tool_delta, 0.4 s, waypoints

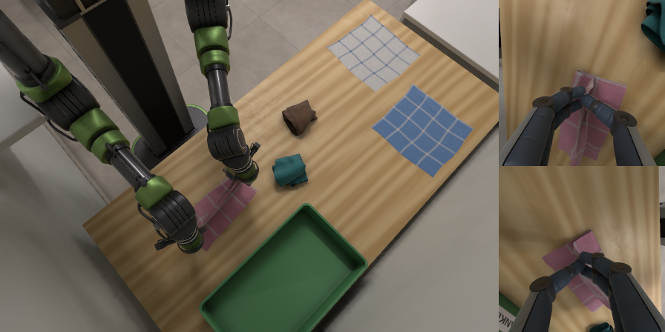R -161 888 117, -12 96 25, -40 -28 87, 0, tips 0 -4 145, 12 5 147, -12 4 147. L -34 901 283, -19 97 13, 80 23 -55, 0, tips 0 7 145, 12 -3 146, -12 -5 147. Base. Camera 1750, 1 94 33, 100 -1 0

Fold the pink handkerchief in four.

R493475517497499501500t500525485i500479488m500479489 L498519514500499496501t500474485i500518489m500521489 B500500500
